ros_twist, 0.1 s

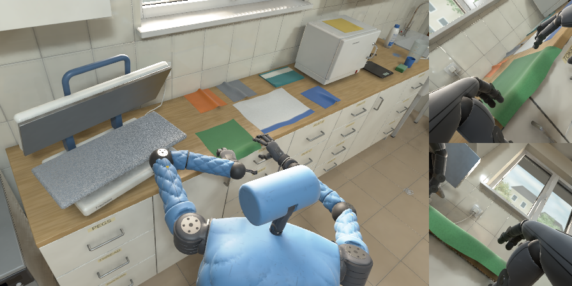R 764 35 879, 55 63 -54, 35 42 84, 80, tips 17 0 124, 28 96 125, 6 95 124, -17 95 121. L 597 181 889, 34 15 -93, -87 -31 -37, 76, tips 17 0 124, 28 -91 125, 6 -94 124, -17 -95 121. Camera -408 176 1911, 74 5 -67, 16 -98 10

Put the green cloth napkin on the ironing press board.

right_twist: {linear: {x: 0.018, y: 0.021, z: 0.031}, angular: {x: 0.31, y: -0.25, z: 0.05}}
right_gripper: {position: 0.073}
right_thumb: {thumb_x: 0.000, thumb_y: 0.012, thumb_z: 0.000}
right_index: {index_x: 0.001, index_y: -0.024, index_z: 0.002}
right_middle: {middle_x: 0.000, middle_y: -0.015, middle_z: 0.000}
right_ring: {ring_x: 0.001, ring_y: -0.015, ring_z: 0.000}
left_twist: {linear: {x: 0.033, y: 0.011, z: -0.007}, angular: {x: 0.16, y: -0.64, z: -0.11}}
left_gripper: {position: 0.068}
left_thumb: {thumb_x: 0.001, thumb_y: -0.013, thumb_z: 0.000}
left_index: {index_x: -0.002, index_y: 0.027, index_z: 0.000}
left_middle: {middle_x: 0.000, middle_y: 0.014, middle_z: 0.000}
left_ring: {ring_x: 0.001, ring_y: 0.016, ring_z: 0.000}
